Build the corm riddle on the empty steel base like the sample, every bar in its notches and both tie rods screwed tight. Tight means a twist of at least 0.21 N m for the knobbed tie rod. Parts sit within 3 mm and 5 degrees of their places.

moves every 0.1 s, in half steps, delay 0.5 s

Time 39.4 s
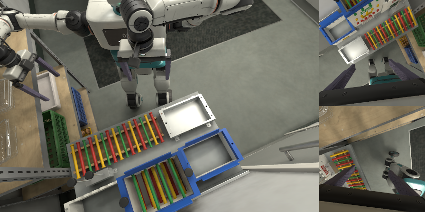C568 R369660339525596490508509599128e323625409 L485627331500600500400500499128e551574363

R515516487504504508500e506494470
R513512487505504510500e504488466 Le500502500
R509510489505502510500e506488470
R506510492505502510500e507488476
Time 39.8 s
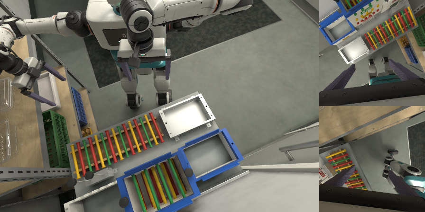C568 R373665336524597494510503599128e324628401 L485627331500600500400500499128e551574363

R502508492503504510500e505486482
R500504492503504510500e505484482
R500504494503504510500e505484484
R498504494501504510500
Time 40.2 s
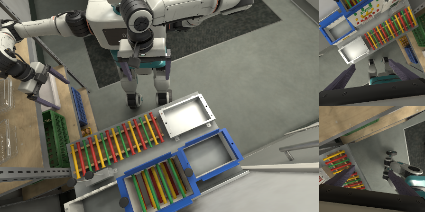C568 R376668333518598497513500599128e325626394 L485627331500600500400500499128e551574363

R496502494500502508500e505482490
R496502494500502508500
R494500496500504508500
R494502498500504506500
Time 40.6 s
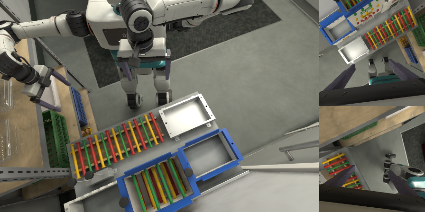C568 R376669332510599500516499599128e326623390 L485627331500600500400500499128e551574363

R496500496500502504500e504486496
R496500498500502504500
R498500498500502504500
R498500500
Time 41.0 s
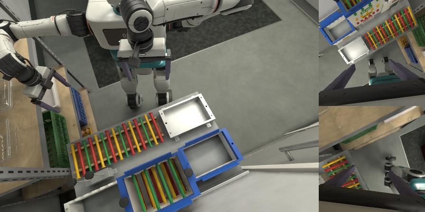C568 R375670331503600500518500598128e327620388 L485627331500600500400500499128e551574363

hold
hold
hold
R500496500 L500496500
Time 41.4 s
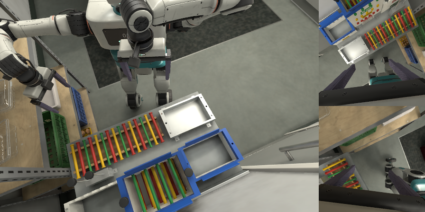C568 R374670330500600500520500598128e327618387 L485627331500600500400500499128e551574363

R500484500e500482500 L500484500e500484500
R500468500e500464500 L500466500e500466500
R502456500e500456500 L500456500e500456500
R500454500e500456498 L500454500e500456500
R500460500e500458500 L500460500e500458500
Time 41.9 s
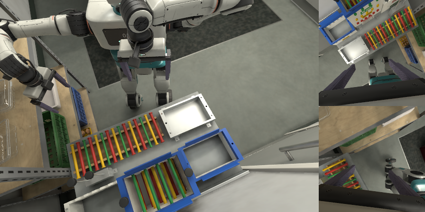C568 R374669330500600500520500598128e327618387 L485627331500600500400500499128e551574363

R500472500e500466500 L500472500e502466500
hold
hold
hold
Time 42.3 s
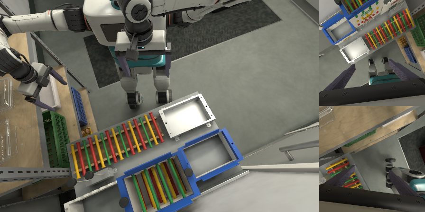C568 R374660330500600500520500598128e327609387 L485617331500600500400500499128e551565363

hold
hold
B502500505
B508500517
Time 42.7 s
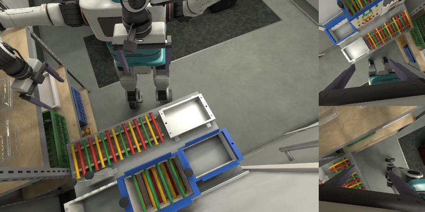C568 R374657330500600500520500598128e327605387 L485614331500600500400500499128e551561363

B515500533
R504500496 B522501547
R504500496 L504502498 B527502558
B529502565
B530502567
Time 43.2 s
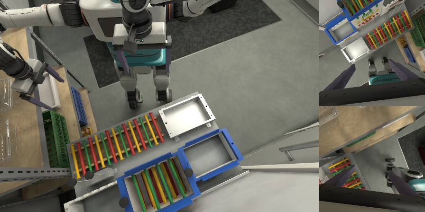C568 R375657329500600500519500598128e328605383 L486614331500600500400500498128e552561364

R500500500 B530502565
B527501559
B522501549
L498498502 B515501535
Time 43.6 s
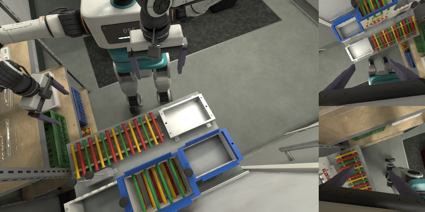C568 R392657306500600500503500600128e338604349 L500614325500600500402500483128e562561369

B508500519
R496498502 B501500510
R494500502 L496498500 B494500517
R498500502 B488500534
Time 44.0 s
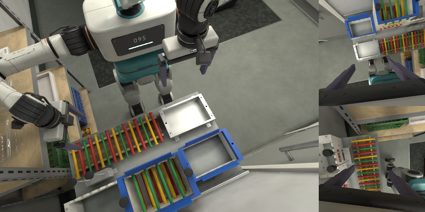C568 R417657282500600500484500599128e354604315 L520614321500600500407500464128e571561376

R504498502 L502500504 B484499548
B484499551
B486499542
B492500525
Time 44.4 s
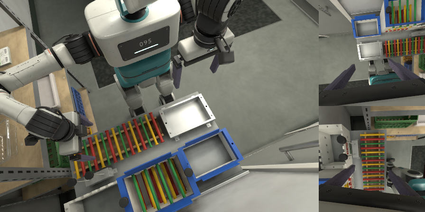C568 R425657276500600500478500598128e359605308 L525614322500600500409500458128e572561381

hold
R498502498 L500500496
hold
hold
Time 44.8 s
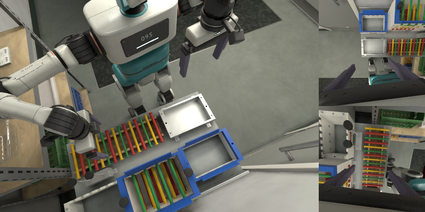C568 R439657278500600500465500593128e369604300 L532614338500600500416500446128e570561402

hold
hold
hold
hold
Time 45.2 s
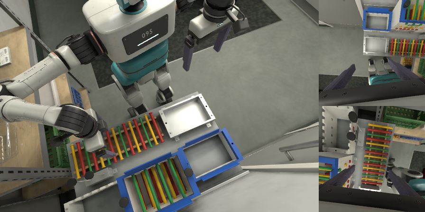C568 R441657278500600500462500593128e370605299 L533614340500600500417500444128e569561404

R493506472500500500460 L531502510498488502460
R483510443500500498460 L561506521496476504460
R472506423502500496460 L575508524494468506460
R461498412502500496460 L573508526494466506500e535522562
R451486412502500496460 L568508528494466506460e527520563
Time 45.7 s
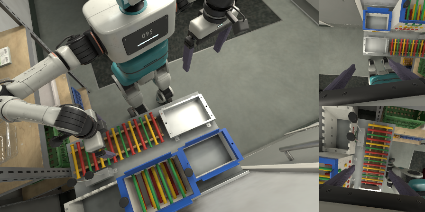C568 R441657278500600500462500593128e370605299 L532614340500600500417500444128e569561404

R442476417500500496460 L558508529494466504460
R436474423500500496460 L548512534492464504460
R430476428500500496478 L540514538492464504471
R426488430500500496500 L536514540494464502500
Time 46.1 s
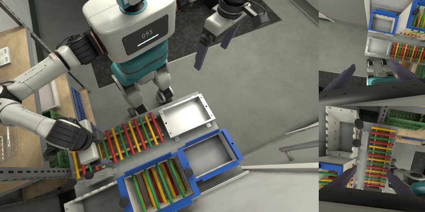C568 R436658265502600501462500593092e370606299 L545615345496600496430495429109e578566416

R424504432502500496500 L534512538494466502500
R425524436502500496500e510494493 L538508534492466502500
R431542440500500496500 L542502528492466502500
R441558445500500494500 L545490512492466502500e500512532
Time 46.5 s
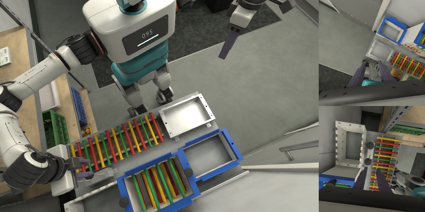C568 R423653247506600503462500593022e370606299 L558618352494599489452487413031e583572430

R453574452 L548476491492464500500
R480588461500500496500 L547470477492464498500
R504596470500500496500 L551472471492466498500
R517592479500500498500 L561484473492466498500
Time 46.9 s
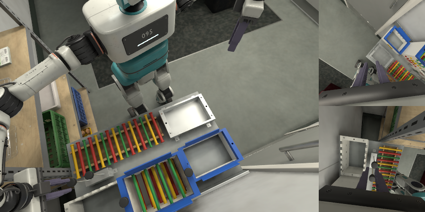C568 R406656233510599505462499593022e373605297 L566620360495598481477481405030e586580442

R521582485500500498500 L571502480492466498500
R516558491 L572520496492468498500
R508534496 L565530511492470496500e515542523
R504516500 L543528514494478496500e511536521
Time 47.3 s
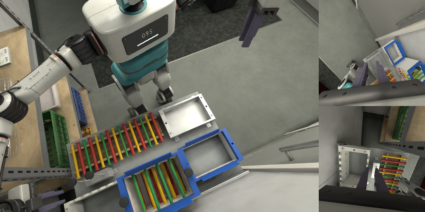C568 R399673223515599506462500593022e378610293 L576615357501597474504474403030e585578443

R502508500500500498500 L521524509496488498500
L506516502498494498500
L502510500
R502500500
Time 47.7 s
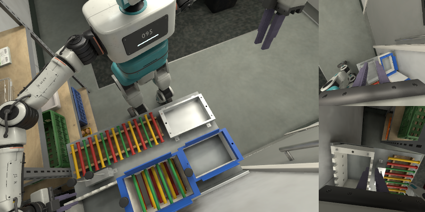C568 R402689220516599507462500592022e382614290 L592617355509595470528469409030e587583445

hold
hold
hold
R506522502
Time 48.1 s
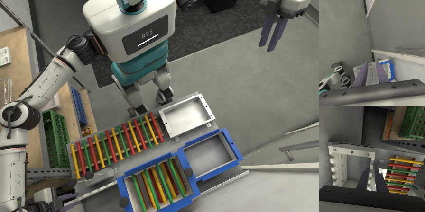C568 R402691220516598507462500592022e382615290 L596621356513594468535466413030e588587447

R510546505
R510554505
R510552503
R508538502
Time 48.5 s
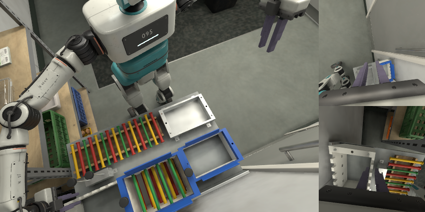C568 R403691220516598507462500592022e382615290 L596621356513594468535466413030e588587447

R502522502
R500510500
hold
hold
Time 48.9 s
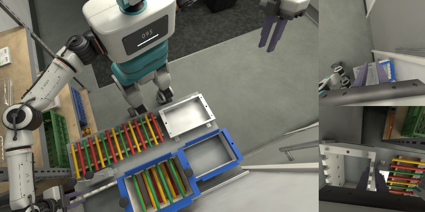C568 R405700221516598507462500592022e383618290 L596621356513594468535466413030e588587447

R500500500500500500478
hold
hold
hold
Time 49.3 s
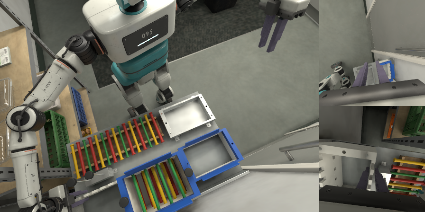C568 R405705221516598507462500592022e384620289 L596621356513594468535466413030e588587447

hold
hold
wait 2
R500486500
R498468500
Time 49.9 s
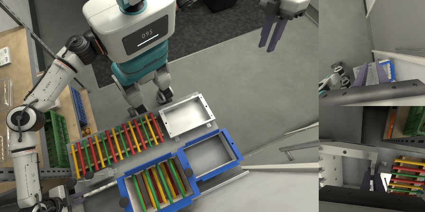C568 R405705221516598507462500592010e384620289 L596621356513594468535466413030e588587447

R496440498
R492416494
R486396495
R482390495498500496500e488462509
R482390495e496460506
R482392497e502462504
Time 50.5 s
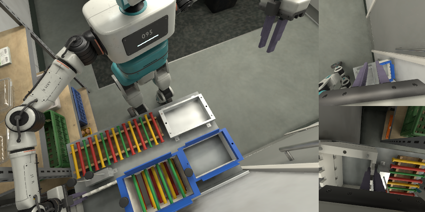C568 R404699221514599508462498592010e384617289 L596621356513594468535466413030e588587447

R484392499
R486392501
R499402514
R518416533
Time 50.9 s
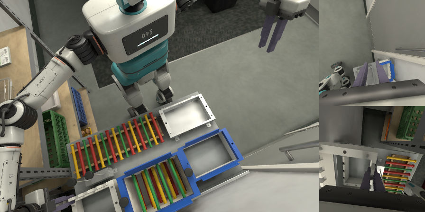C568 R400676220515599508462499592010e382610290 L596621356513594468535466413030e588586447

R537436556
R554454573
R564470581
R570480582
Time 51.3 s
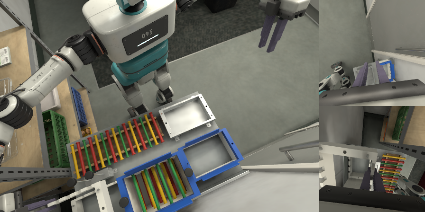C568 R397654222515599508462499592010e384602291 L596621356513594468535466413030e588587447

R572488582
R572490582
R574492582
R576492580
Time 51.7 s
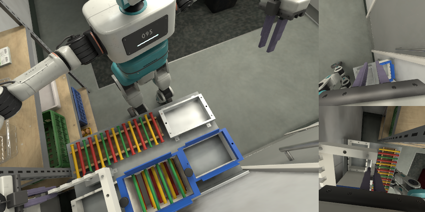C568 R406644234514599507462499593010e375601296 L596621356513594468535466413030e588587447

R576494580
R578494578
R582490574e512482493
R586486570e519472489
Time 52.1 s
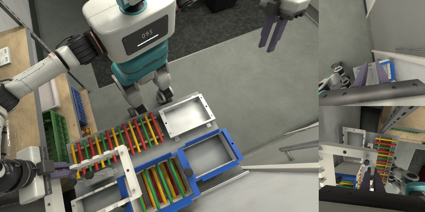C568 R423642255514599507462499593010e368605301 L596621356513594468535466413030e588587447

R588486565e527470485
R590492565e537470480
R586504570e537476480
R580512574e537478482
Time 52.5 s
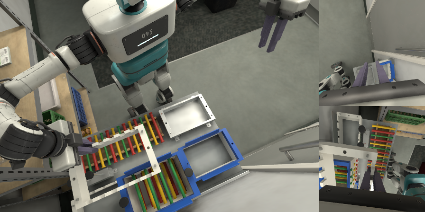C568 R440641272514599507462499593010e370603300 L596621356513594468535466413030e588587447

R574518578e541480482
R572522580
R570526580
R568528580500500494500
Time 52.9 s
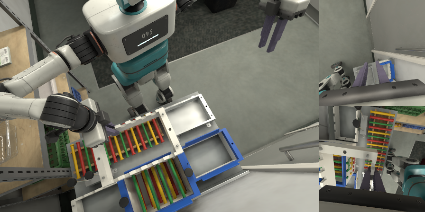C568 R459640287514599507462499593010e378596295 L596621356513594468535466413030e588587447

R568528580
R568530580e579472488
R568534580e588472493
R566538579e594478497
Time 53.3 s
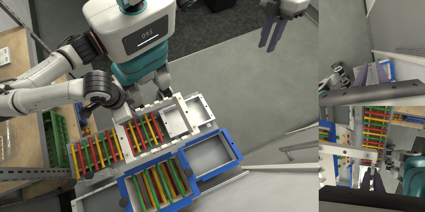C568 R474646304514599507462499592010e390591291 L596621356513594468535466413030e588587447

R566544575e598486501
R564554567e598496505
R557570549e588512503
R548584530e574526500
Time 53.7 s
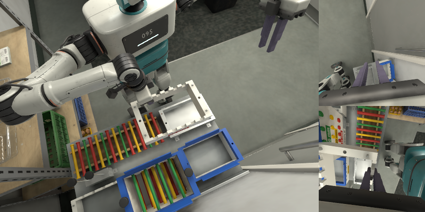C568 R488654322514599507462499593010e409584288 L596621356513594468535466413030e588586447

R536594508e556540495
R526598495e542550492
R521598489e536552492
R521590487e534550496
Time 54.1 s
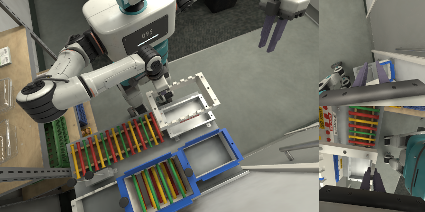C568 R500667336514599507462499592010e431583288 L596621356513594468535466413030e588587447

R516568491e522538497
R510542493
R506520498
R504508498
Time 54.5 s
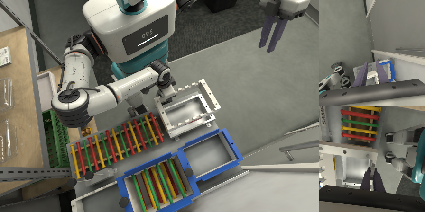C568 R506689336514599508462498592010e442594287 L596621356513594468535466413030e588586447

R502502498
R502500498
hold
R502498500496500494500
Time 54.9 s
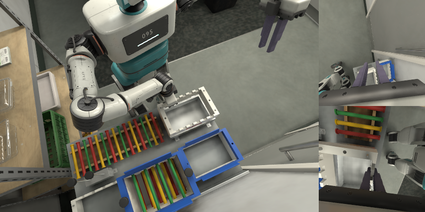C568 R508700335515599508462498592010e446600287 L596621356513594468535466413030e588587447

hold
hold
R500494498
hold
